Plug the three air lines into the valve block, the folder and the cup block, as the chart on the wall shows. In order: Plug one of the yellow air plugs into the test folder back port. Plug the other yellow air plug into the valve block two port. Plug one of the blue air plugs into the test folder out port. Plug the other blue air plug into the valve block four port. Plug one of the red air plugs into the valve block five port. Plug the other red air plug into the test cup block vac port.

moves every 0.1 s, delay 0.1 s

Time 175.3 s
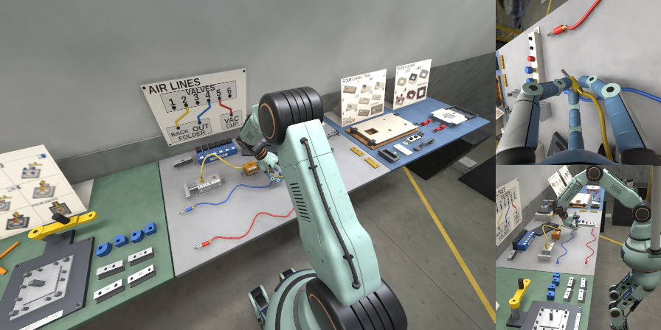C548 R541659372562576482426565520013t500481646i513500648m488497645e522549325 E475548

hold
hold
R500489500501500502500
R499478501503501505500
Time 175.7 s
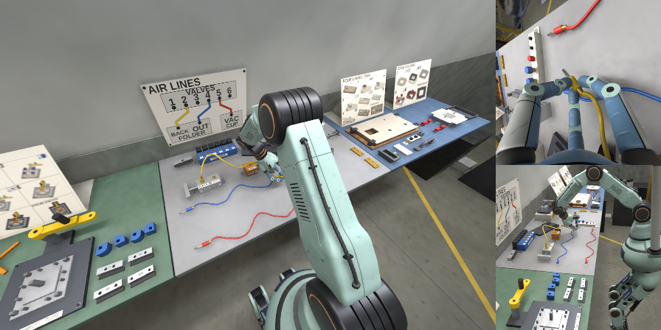C548 R541657372561577482426564520013t500481646i513500648m489497645e523547324 E475548

R491471504505502509500
R482468507506502512500
R472471512506502515500
R465476516507503516500
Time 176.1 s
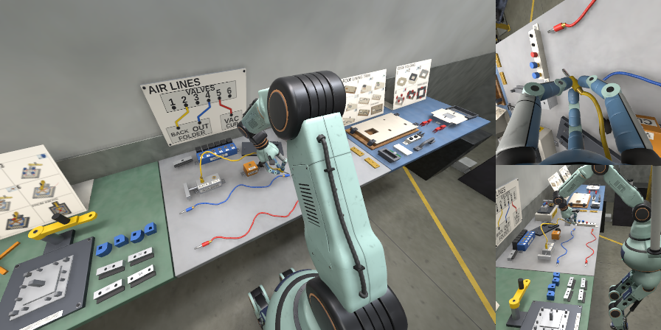C548 R533644376546588488417548528013t500481646i513500648m489497645e526538317 E475548

R462483518507503516500
R459488518507503517500
R458494518507503518500
R458498519507503518500
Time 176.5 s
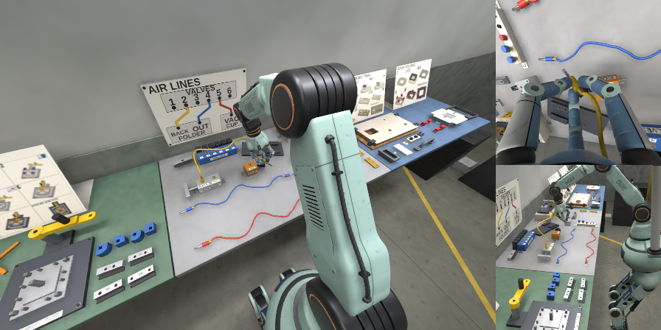C548 R515639384523597496409523536013t500481646i513500648m488497645e526536314 E475548

R457500520507503518500
R457501519507503518500
R457501519507503518500
R457501519507503518500
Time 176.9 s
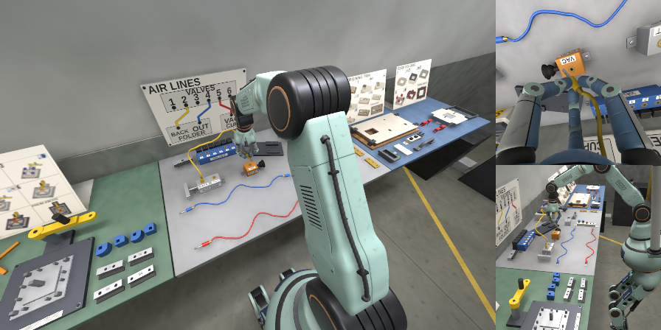C548 R495639393497600506409495541013t500481646i513500648m488497645e525537316 E475548

R457501519506503518500
R457501519506503519500
R458502519506503519500
R458502519506503518500
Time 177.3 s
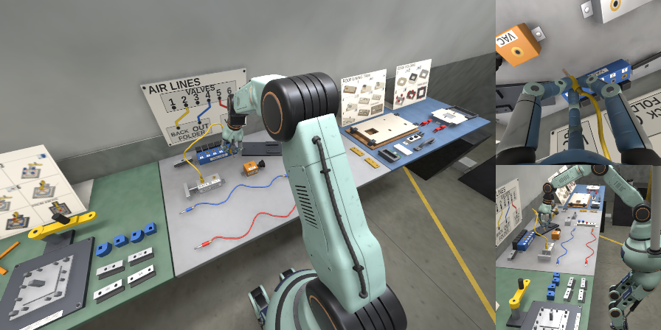C548 R476639401472595515416468543013t500481646i513500648m488497645e523541319 E475548

R457502519506503518500
R457504519505502518500
R461505517504502517500
R466505515504502514500
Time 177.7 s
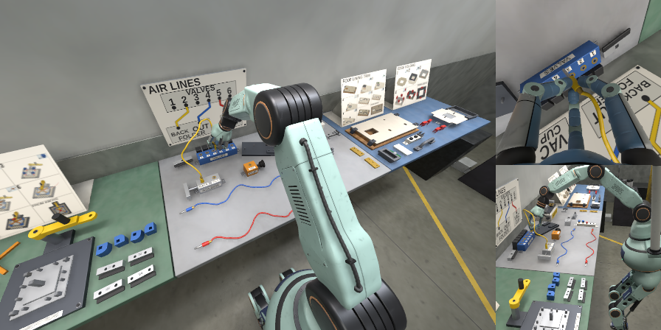C548 R457640409450584523428445543013t500481646i513500648m488497646e519548323 E475548

R472504512503501510500
R478504510502501506500
R487503506
hold
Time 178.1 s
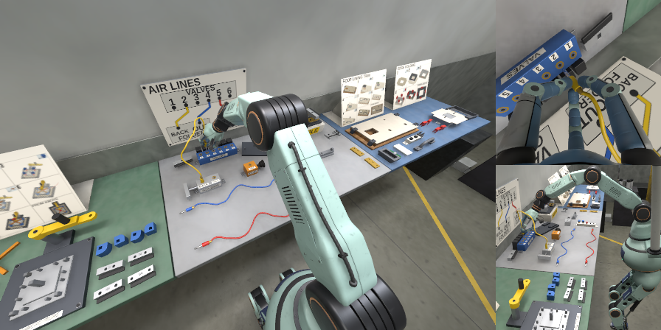C548 R447641414443578526435438543013t500481646i513500648m488497646e516554326 E475548

hold
R500501500500500501500
R500501500
hold
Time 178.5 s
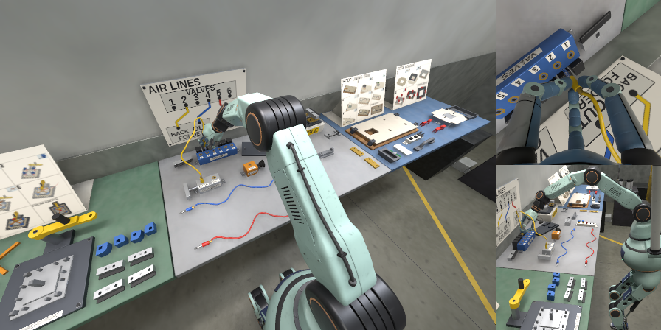C548 R447641414442577526435437543013t500481646i513500648m488497646e516554326 E475548

hold
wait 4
R501504500
R502508501
R502509501
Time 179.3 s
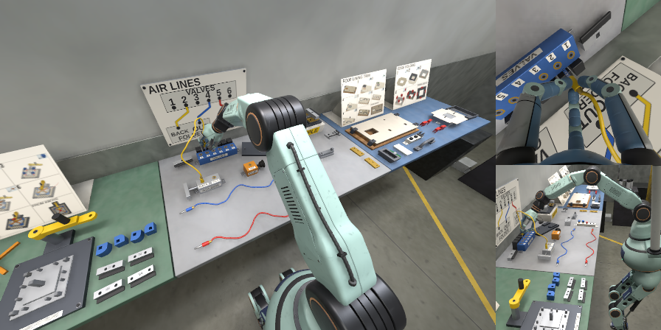C548 R447642414442577526435437543013t500481646i513500648m488497646e516555327 E475548

R501507501
R501505500
R500505500
R500505500
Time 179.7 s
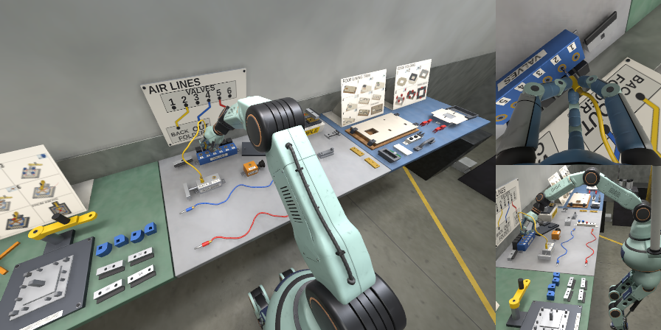C548 R448645414442577526435437543013t500481646i513500648m488497646e516556327 E475548

R500504500
hold
hold
hold
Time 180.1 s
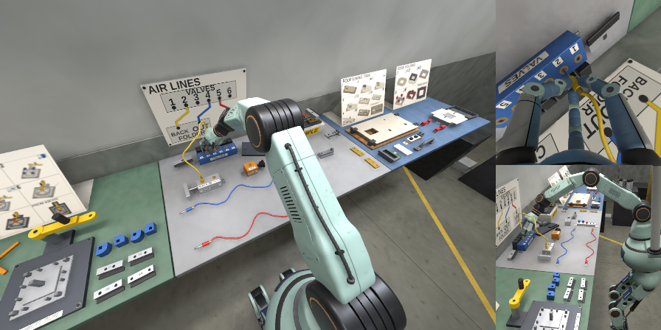C548 R448646414442577526435437543013t500481646i513500648m488497646e516556328 E475548

hold
R498502499501500498500
R497503499502500496500
R498505499502500496500
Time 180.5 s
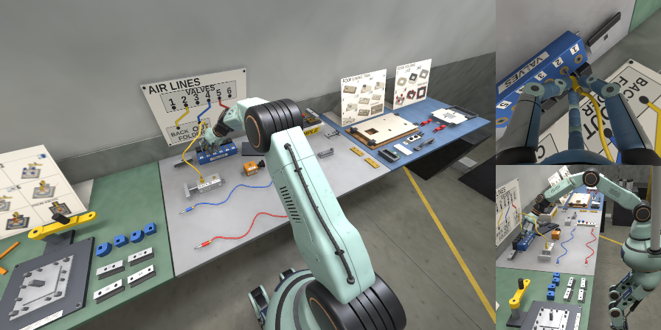C548 R447647414444579527433438542013t500481646i513500648m488497646e515556327 E475548

R499506499
R500507500
R500507500
hold
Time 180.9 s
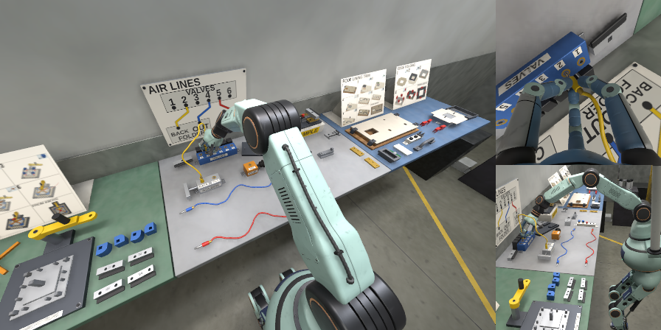C548 R447649414446579528432439541013t500481646i513501648m488498646e514557328 E475548

R500504500
hold
hold
hold
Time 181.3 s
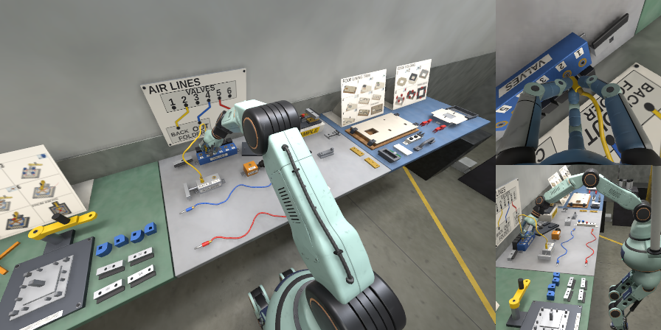C548 R447650414446579528432439541013t500481646i513501648m488498646e514557328 E475548

R499501500498497494500t500500501i490497496m510498496
R499500500496494488500t500500501i496499499m503499499
R499496501495494486500t500499500i501500500m499501500
R500492501495495486500t500497499i503501499m498502499
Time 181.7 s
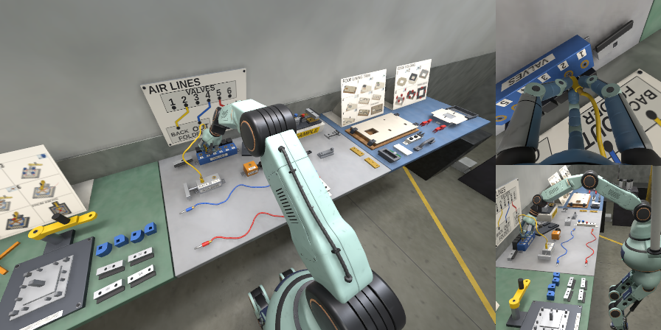C548 R447649414455587521422451539014t500481647i513501648m487498646e512561329 E475548

R501493501497497491500t500498499m498502499
Rt500502500
Ri505505500m495505501
Ri503506500m497507501
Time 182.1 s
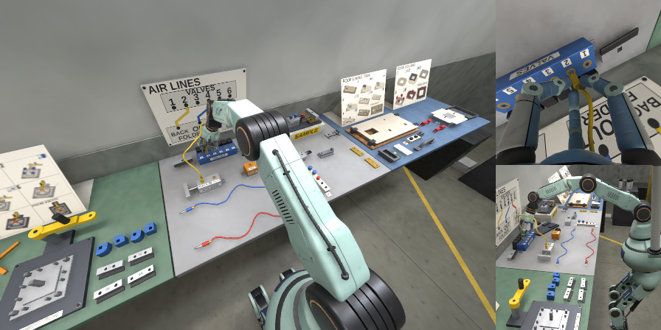C548 R447648414462591517417458538018t500481646i516502647m485500645e510564330 E475548

Rt500504500i491502499m507505501
Rt500504501i492501500m507503501
Rt500504500
Rt500505500i494498500m505498500
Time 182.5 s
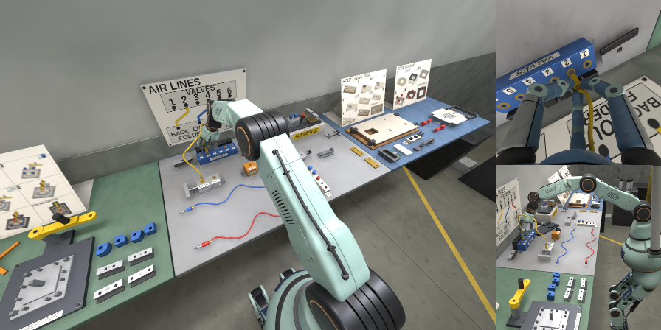C548 R447648414462591517417458538011t500485647i511506647m489506647e510564330 E475548

Rt500506500i494497500m505497500
Rt500501500i496498499m501500499
Rt500506497i491494495m509495495
R500501500t500512494i484490490m517491490
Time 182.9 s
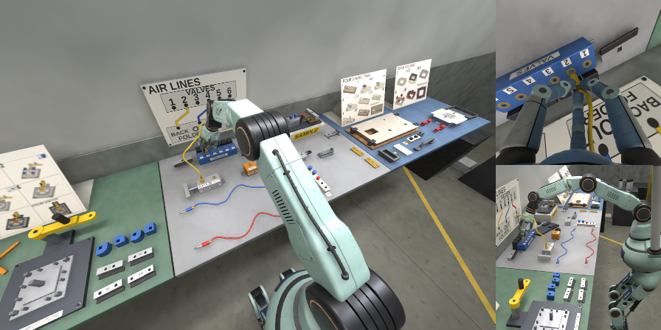C548 R447648414462591517417458538008t500487647i509506648m489506648e510564330 E475548

Rt500514493i482489488m519490489
Rt500512495i485491491m516492492
R500501500
R500503500
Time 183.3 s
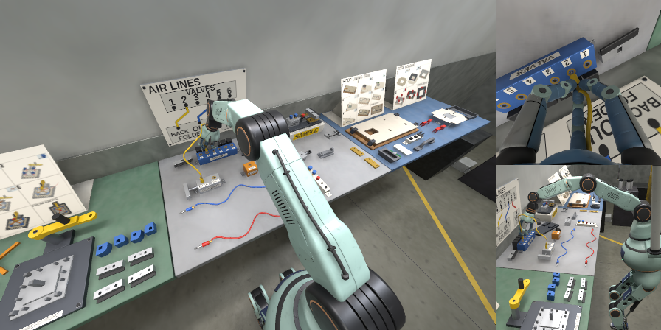C548 R448648414462591517417458538006t500488647i509505648m490505648e510564330 E475548

R500506500
R500508500t500512494i483490490m517490490
R500509500t500513493i481489488m519489488
R499511500t500514492i480488487m520488487
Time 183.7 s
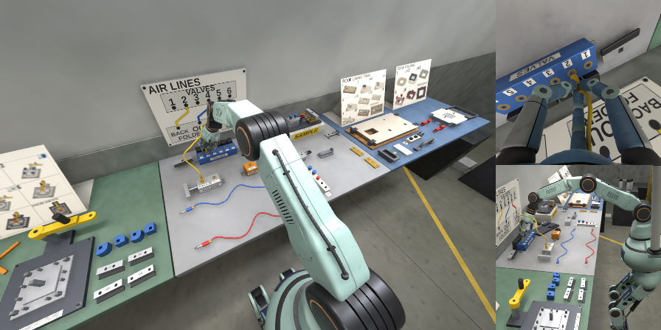C548 R448649414462591518418458538005t500489647i509506648m491506648e510564330 E475548

R499513500
R500515500
R500515501t500513493
R499513501
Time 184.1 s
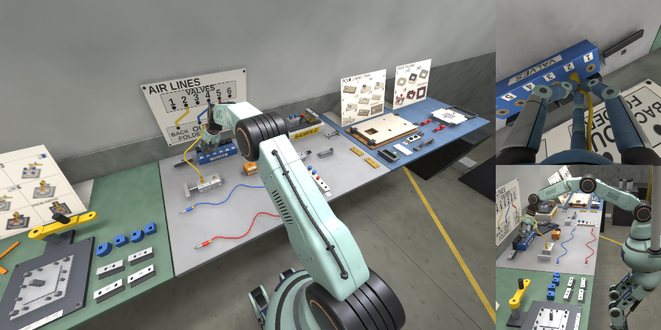C548 R448652414462591518418458538005t500490646i509506648m491506648e510566330 E475548

R499512500
R499513501
hold
hold
R499503501
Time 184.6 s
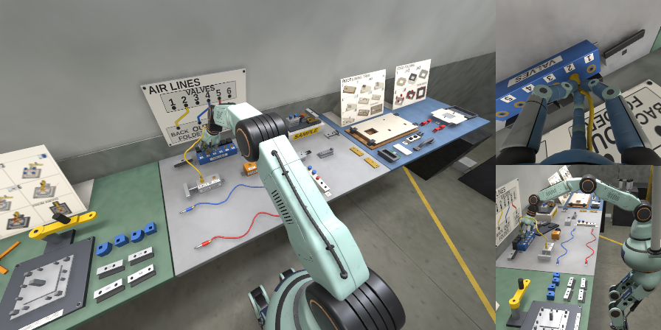C548 R447652414461590518418457538005t500490646i509507648m491506648e509566331 E475548

R499495501
R499495501
R500495500t500512494i482489489m518490489
Rt500511494i484491490m516491490
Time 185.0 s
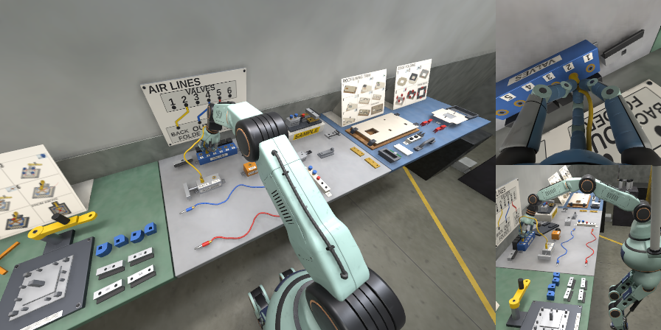C548 R448651414462591517417459538005t500489647i509505648m491505648e510565330 E475548

Rt500510495i485492491m515492491
Rt500511494i484492490m516492490
R500497500t500506496i490495493m510495493
R500498500t500497499i501502497m499502497
Rt500491500i509506499m492506499
Rt500491500i510507499m490507499
